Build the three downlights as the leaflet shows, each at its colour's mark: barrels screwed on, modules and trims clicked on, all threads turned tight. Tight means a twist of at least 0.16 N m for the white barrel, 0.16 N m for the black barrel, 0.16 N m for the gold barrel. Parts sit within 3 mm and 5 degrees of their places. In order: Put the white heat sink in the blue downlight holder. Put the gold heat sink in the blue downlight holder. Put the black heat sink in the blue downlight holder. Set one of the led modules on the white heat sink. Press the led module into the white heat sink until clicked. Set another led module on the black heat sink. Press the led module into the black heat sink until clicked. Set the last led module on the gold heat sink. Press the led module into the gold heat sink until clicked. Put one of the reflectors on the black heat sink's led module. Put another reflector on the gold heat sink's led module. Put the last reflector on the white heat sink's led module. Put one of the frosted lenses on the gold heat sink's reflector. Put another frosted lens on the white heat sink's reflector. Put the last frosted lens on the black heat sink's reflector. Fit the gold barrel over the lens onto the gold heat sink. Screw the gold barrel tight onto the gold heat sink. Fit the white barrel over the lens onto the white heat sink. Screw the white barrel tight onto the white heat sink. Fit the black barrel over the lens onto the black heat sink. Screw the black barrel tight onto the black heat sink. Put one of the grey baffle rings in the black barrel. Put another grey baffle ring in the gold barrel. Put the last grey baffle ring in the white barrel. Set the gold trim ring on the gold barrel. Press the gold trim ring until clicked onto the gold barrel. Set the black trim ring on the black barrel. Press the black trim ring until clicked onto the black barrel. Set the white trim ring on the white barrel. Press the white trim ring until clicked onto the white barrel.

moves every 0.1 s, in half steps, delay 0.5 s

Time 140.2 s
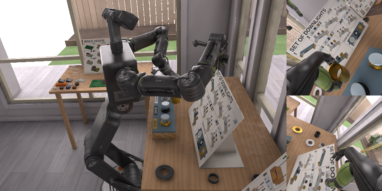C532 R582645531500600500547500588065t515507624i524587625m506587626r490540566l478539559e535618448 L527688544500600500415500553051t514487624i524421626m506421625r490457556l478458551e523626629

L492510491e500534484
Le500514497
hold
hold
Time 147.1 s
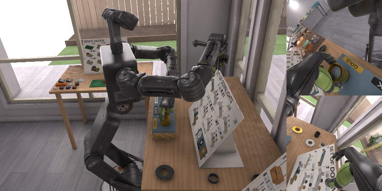C532 R582645531500600500547500588065t515507624i524587625m506587626r490540566l478539559e535618448 L512704522499600502527498596062t515492624i524415625m507415625r490461564l479461558e523654620

L497498500500434497500t500495500i500505500m500505500
L498498501502492499500t500496500i500500501m499500500
L500500503502546499500i500501500m499502500
L498500504502584499500t501489499i500505499m500505499r500500498l501500498
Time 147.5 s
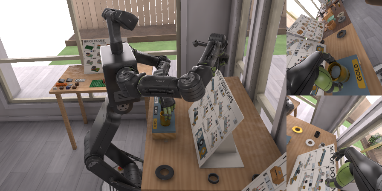C532 R582645531500600500547500588065t515507624i524587625m506587626r490540566l478539559e535618448 L512704522499600500456499590062t515492624i524415625m507415625r490460565l478461559e516674616

L497498503501604502500t501482498i499510499m500509498r500500497
L497496500500606503500t501481497i499511499m500510498l501500497e529424533
L496496498500600503500t500481497i499513499m500512498r500500497
L494496500498598501500r500500497l501500497
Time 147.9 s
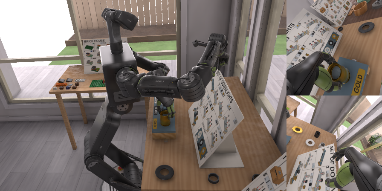C532 R582645530500600500547500588065t515507624i524587625m506587626r490540566l478539559e535618448 L512704522499600500433500574055t515488624i524418626m506419625r490460566l478461560e515676614

L493494501497598503500r500500497
L494494502500598503500t501480497r500500497l500500498
L496496501500604503500m500510498r500500497l500500498
L494496500500612503500e517482409
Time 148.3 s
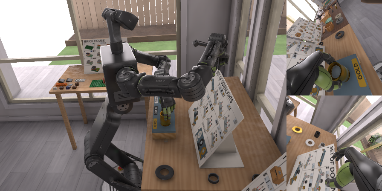C532 R582645531500600500547500588065t515507624i524587625m506587626r490540566l478539559e535618448 L513704522500600501498499600051t515485624i524419625m506420625r490460564l479461557e520663621

L494494500498614501500r500499498l500499498
L494494500498606501500t501487499i499506500m500506499l500500499
L493494501500590503500t500498500i500501500m500501500r500500501l500500501
L494496502501556502500t500501500i500498500m500498500
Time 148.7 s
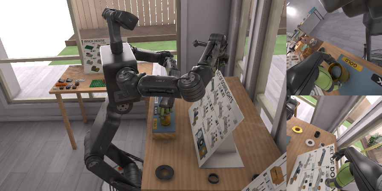C532 R582645531500600500547500588065t515507624i524587625m506587626r490540566l478539559e535618448 L512704522500600501564499577051t515486624i524420626m506421625r490460560l479461554e524659610

L497496503502498499500t499503500i500496500m500496500e502494499
L498498504500444497500t500504500i500494500m500494500r500500501l500500501e504504547
L500500506500410497500i500496500r500500502l500501502
L500500503499394498500l501501503
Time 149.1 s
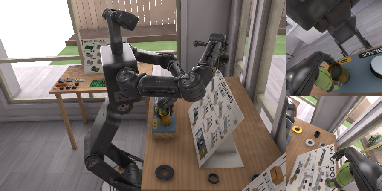C532 R582645531500600500547500588065t515507624i524587625m506587626r490540566l478539559e535618448 L512704522500600500600500508051t515487625i524420626m506421625r491459558l479460552e525656592

L501500502499386498500r500500502e493508596
L498500501499388498500r500500502l500500502
L497500500499396498500t500499500l500500502
L497498500499402498500r499500502e481524551
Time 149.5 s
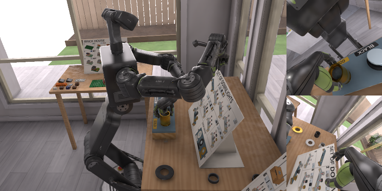C532 R582645531500600500547500588065t515507624i524587625m506587626r490540566l478539559e535618448 L512704522500600500598499520061t514492625i524415626m506416626r491460560l479461554e525656599

L498500501499402498500r499500502l500500502e464574531
L500500503499398498500r500500502e459588511
L500500503499392496500r500500502
L500498503499388496500t500499500i500501500m500503500l500499501
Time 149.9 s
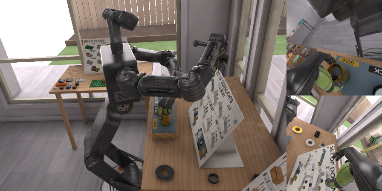C532 R582645531500600500547500588065t515507624i524587625m506587626r490540566l478539559e535618448 L512704522500600501553499585063t515493625i524415626m506415626r491460562l479462557e523657617

L498496501499400496500t500496500i500503500m500505500
L497498500500418497500m500505500
L496498501502448499500t500496500i500504500m500505500
L497498503502478499500t500496500i500504500m500505500
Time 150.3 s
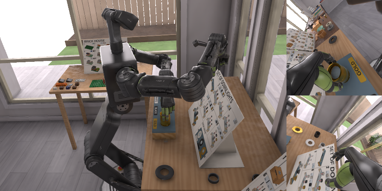C532 R582645531500600500547500588065t515507624i524587625m506587626r490540566l478539559e535618448 L512704522499600501483499598062t515492625i524415626m506415626r490460565l479462559e516671620

Lt500501500i500504500m500501500
Lt500500499i500500499m500501499
Lt500492499i499503499m500505498r500500499l501500499
L497500503500520500500t501484498i499508499m500509498r500500497l501500497
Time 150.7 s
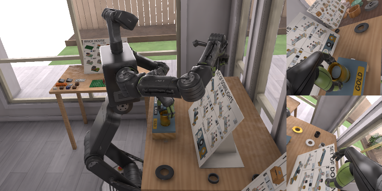C532 R582645531500600500547500588065t515507624i524587625m506587626r490540566l478539559e535618448 L512704522500600499425500567056t515489625i524417626m506419626r490460566l478461560e514679609

L498500501500548500500t501480497i499511499m500511497
L498498501501578502500m500511498r500500497l501500497
L498498501501600502500t500480497i499511499m500512498r500500497l501500497
L496498501500606503500e525434544
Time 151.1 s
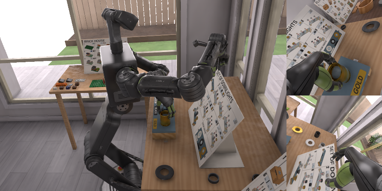C532 R582645531500600500547500588065t515507624i524587625m506587626r490540566l478539559e535618448 L512704522500600500422500563055t515489624i524419625m506419625r490460566l478461560e514679608

L496498501500602503500r500500497l500500498
L496496501500598503500r500499497l500500498
L496496501498596504500
L494496502498596504500r500499498l500499498
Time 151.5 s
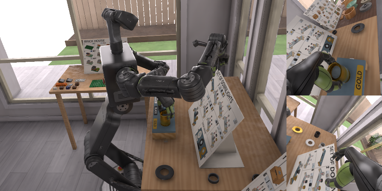C532 R582645531500600500547500588065t515507624i524587625m506587626r490540566l478539559e535618448 L512704522500600501455499589051t516486624i524420625m506420625r490460562l479461557e516672618

L494496502498602501500
L496496501498610501500e519478418
L496496501500612503500r500499499l500499499
L494496500501610502500t501484498i500508499m500509498
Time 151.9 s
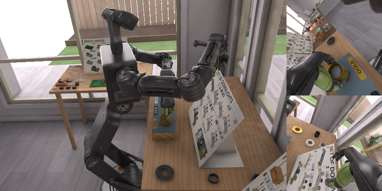C532 R582645531500600500547500588065t515507624i524587625m506587626r490540566l478539559e535618448 L512704522500600501526499596051t515487624i524420625m506421625r490460559l479460554e521662618

L494496500500598500500t500494500i500503500m500504500
L494494500498574501500t500501500i500499500m500499500r500501501l500501501e499480432
L494496502500520500500t500502500i499496500m500496500
L497498503502464499500t500503500i500494500m500494500
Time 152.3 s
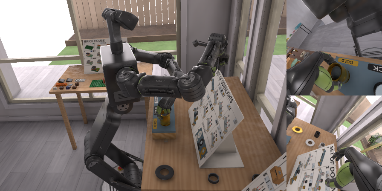C532 R582645531500600500547500588065t515507624i524587625m506587626r490540566l478539559e535618448 L512705522500600500586500551051t515487624i524421625m506421625r490459557l479460552e525658602

L501500504500420497500t500503500i500495500m500495500r500500503l500500502
L500500503499396498500r500500504e498516592
L500500503499388498500r500501504l501501505
L498500501499388498500t500499500r500500505
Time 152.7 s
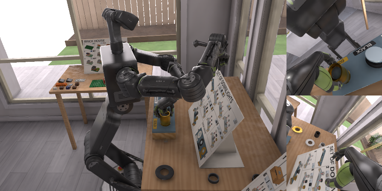C532 R582645531500600500547500588065t515507624i524587625m506587626r490540566l478539559e535618448 L512704522500600500600500492054t515490624i524420625m506420626r491459557l478459552e525655590

L498500501499390498500t500499500l501501504
L498498501499396498500r499499503l500500502e484512561
L498498501499400498500e469558537
L498500501497398497500l500500501e458588515
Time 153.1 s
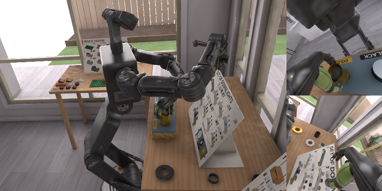C532 R582645531500600500547500588065t515507624i524587625m506587626r490540566l478539559e535618448 L512704522500600501586499550063t515493624i524415625m506415626r491460561l478460554e524658607

L500500503499394496500r500500501
L500498503500390497500e474562467
L498498501499396498500t500495500i500505500m500505500
L497496500500412497500
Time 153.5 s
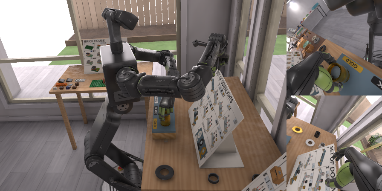C532 R582645531500600500547500588065t515507624i524587625m506587626r490540566l478539559e535618448 L512704522500600501526499597062t515492624i524415625m506415626r490460565l479461559e520664620

L497496500500450497500t500495500i500505500m500505500
L498498501502508499500t500496500i500499500m500501500
L498500504502560499500t500497500i500501500m500502499
L498500504503594500500t500489499i499505499m500506498r500500498l500500498
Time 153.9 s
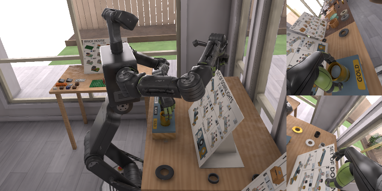C532 R582645531500600500547500588065t515507624i524587625m506587626r490540566l478539559e535618448 L512704522499600500451499587062t515492624i524415625m506415626r490460566l479461560e514678615

L498500501501606502500t500482498i499510499m500510498r500500497l501500497
L496498498500606503500t501481497i499511499m500511498e531428526
L494496500497602503500t501480497i499512499m500512498r500500497l501499497e538414507
L494496500497598503500r500500497e537420484
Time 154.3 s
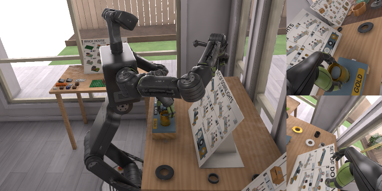C532 R582645531500600500547500588065t515507624i524587625m506587626r490540566l478539559e535618448 L512704522500600500436500577054t515488624i524418626m506419626r490460566l479461560e513678614

L494496500500596503500l500500498
L494496502500602503500r500500497l500500498
L494496502500608503500
L494496500500612503500m501510498r500499497l500499498
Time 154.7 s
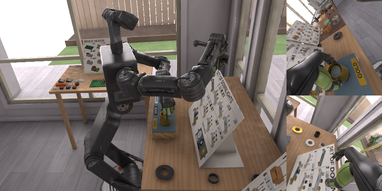C532 R582645531500600500547500588065t515507624i524587625m506587626r490540566l478539559e535618448 L512705522500600501505499600051t515486624i523419625m506420625r490460563l479461557e520663620

L494496500500614503500t501481497i500510499m501509498r500500498
L493494501500602503500t500491499i500504499m500504499r500500499e501482406
L493494501498582501500t499500500i500499500m499499500r500500501l500501501
L494496502500532500500t500502500i499497500m499497500
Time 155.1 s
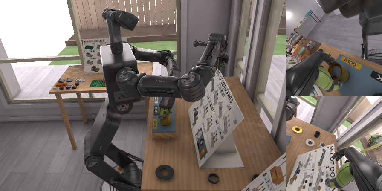C532 R582645531500600500547500588065t515507624i524587625m506587626r490540566l478539559e535618448 L513705522500600501570499571051t515486625i523420625m506421625r490460560l479460554e524658609

L497498503502474499500t500504500i499495500m500495500
L501500504500428497500t500504500i500495500m500495500r500500502l500500502e503512561
L501500504499402498500i500497500m501496500l500500503
L500500503499388498500r500500502l500500503e496508599
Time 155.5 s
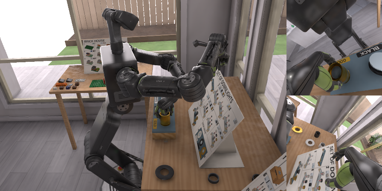C532 R582645531500600500547500588065t515507624i524587625m506587626r490540566l478539559e535618448 L512705522500600500600500502052t515487625i524420625m506421625r490460558l479459553e525655590

L498500501500384497500t500499500r500500502l500500503
L498498501499390498500r500500502
L500498500499400498500r500500502e487502564
L498500501499402498500r500500502l501500501e474544543
